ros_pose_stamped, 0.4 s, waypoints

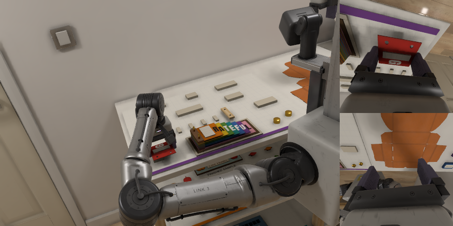R 402 -372 273, 0 0 -100, 0 -100 0, 94. L 378 419 53, 0 0 -100, 18 98 0, 79. Base. Camera -381 684 684, 78 -33 -53, -48 -86 -16
right_pose: {position: {x: 0.4020, y: -0.3720, z: 0.2726}, orientation: {x: -1.000, y: 0.000, z: 0.000, w: 0.000}}
right_gripper: {position: 0.0940}
left_pose: {position: {x: 0.3781, y: 0.4191, z: 0.0530}, orientation: {x: 0.089, y: 0.996, z: -0.001, w: 0.001}}
left_gripper: {position: 0.0791}
base: {forward: 0.0000, left: 0.0000, turn_left: 0.000}

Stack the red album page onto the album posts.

right_pose: {position: {x: 0.4021, y: -0.3722, z: 0.2728}, orientation: {x: -1.000, y: 0.000, z: 0.000, w: 0.000}}
left_pose: {position: {x: 0.3701, y: 0.3743, z: 0.0873}, orientation: {x: 0.332, y: 0.943, z: 0.000, w: 0.001}}
left_gripper: {position: 0.0712}
base: {forward: 0.0000, left: 0.0001, turn_left: 0.000}
